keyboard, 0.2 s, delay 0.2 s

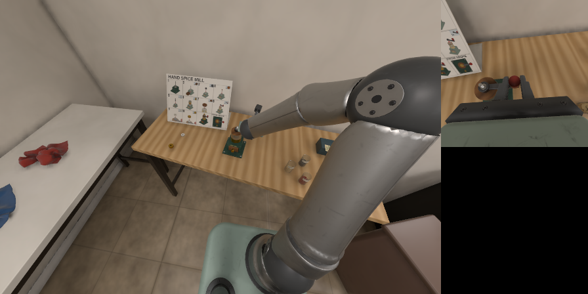R 159 524 534, 23 69 69, 95 0 -32, 23. Base. Head 9 51. Camera 695, 0 78 63, 100 0 0

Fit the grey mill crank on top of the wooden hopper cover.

> z11
